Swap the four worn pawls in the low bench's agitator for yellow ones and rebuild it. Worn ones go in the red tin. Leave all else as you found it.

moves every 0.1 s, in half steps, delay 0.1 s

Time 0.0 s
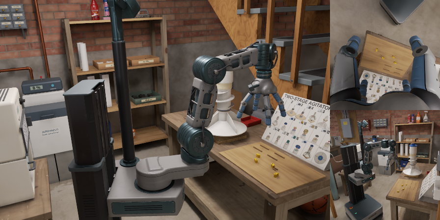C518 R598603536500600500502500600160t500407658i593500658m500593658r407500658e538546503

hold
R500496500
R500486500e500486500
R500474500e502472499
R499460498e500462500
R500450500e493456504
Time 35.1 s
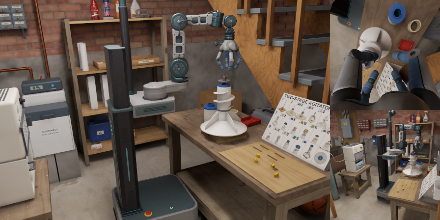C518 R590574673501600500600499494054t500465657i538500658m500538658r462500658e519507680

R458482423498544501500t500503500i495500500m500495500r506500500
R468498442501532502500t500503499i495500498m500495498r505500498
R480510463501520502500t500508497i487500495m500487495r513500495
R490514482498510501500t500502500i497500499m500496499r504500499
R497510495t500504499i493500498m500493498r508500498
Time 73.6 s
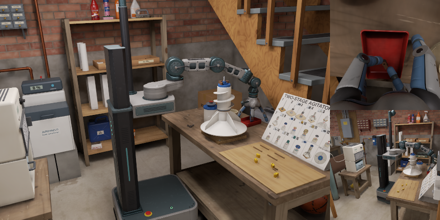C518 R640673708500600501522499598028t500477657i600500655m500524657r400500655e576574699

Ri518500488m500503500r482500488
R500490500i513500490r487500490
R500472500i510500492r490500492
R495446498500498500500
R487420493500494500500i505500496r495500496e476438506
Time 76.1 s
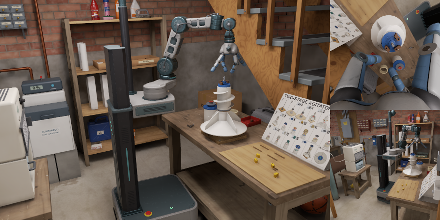C518 R588578665500600500446500584033t500474657i624500638m500526658r376500638e521511692

R487514473
R496514489
R501510497
hold
hold
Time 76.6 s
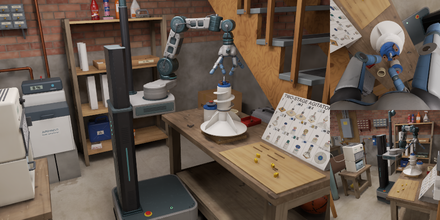C518 R587580661500600500444500583033t500474657i624500638m500526658r376500638e521511691

R500500500
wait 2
R500516500
R500532500
R498542501
R498546501
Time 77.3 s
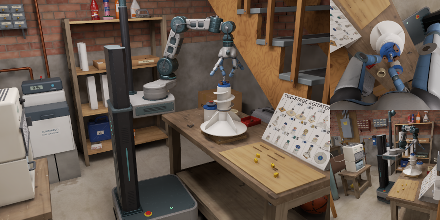C518 R587585661500600500444500583033t500474657i624500638m500526658r376500638e522512691

R498536501
R500524500t500506500m500494500
R502512499500500500500t500501499m500497499
Rt500504498i498500501m500492497r502500501
R499500498t500504500i500500499m500495500r500500499
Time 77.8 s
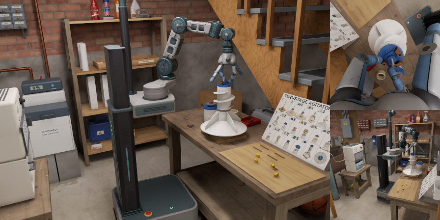C518 R587592661500600500444500583026t500477657i624500638m500522657r376500638e523512690

Rt500502501i501500499m500497501r499500499
R500500500t500502501m500498501
Rt500500499
R500490500t500503498i497500503m500495497r503500503
R500478500t500506497i493500506m500490495r507500506
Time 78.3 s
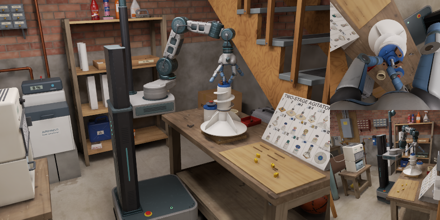C518 R587592661500600500444500583019t500480657i624500638m500518657r376500638e522512691

R500466500m500490494
R500458500t500506497i493500505m500491495r507500505
R500454500i493500505r507500505
R500458500i493500505r507500505
R500470500t500506498i493500505m500491496r507500505
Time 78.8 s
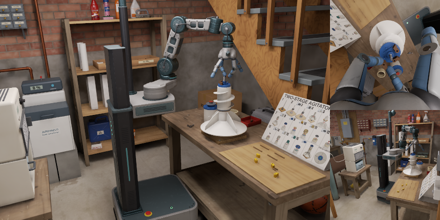C518 R587582661500600500444500583016t500481656i614500646m500517656r386500646e521511691

R500482500i493500505r507500505
Ri493500504r507500504
Ri493500504r507500504
Ri492500504r508500504
Ri493500504r507500504
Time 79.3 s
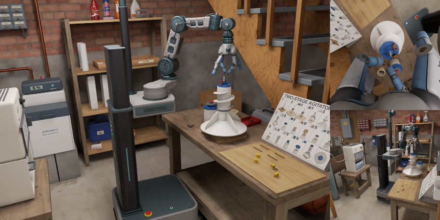C518 R587579661500600500444500583017t500482656i604500652m500517656r396500652e521511691

R501500502
R503496514500506500500
R507496530500514500500
R515506544500524500500
R526518552502530499500e511516512
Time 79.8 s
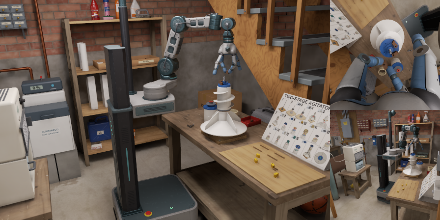C518 R588578665500600500451500587017t500482656i598500656m500517656r402500656e521511693

R536534553502536499500e522520511
R537546551502538499500e527516508
R544556542502538499500
R544562540502538499500
R546566539502538499500
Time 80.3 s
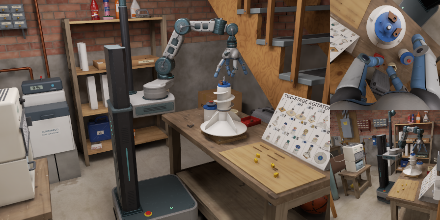C518 R597588678500600501479499598017t500482656i598500656m500517656r402500656e527515695

R549570535502538499500
R549576532501538497500
R550578530501536497500
R552578529502538499500
R554582528502538499500
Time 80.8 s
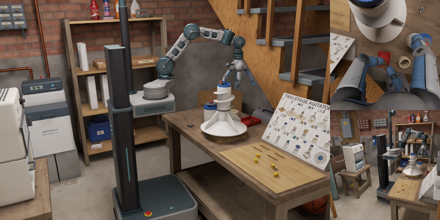C518 R611609688501600501518499598017t500482656i598500656m500517656r402500656e544526696

R553584526501538497500
R553584526501538497500
R555586525502538499500
R555590522504538498500e557574501
R555590522503538496500
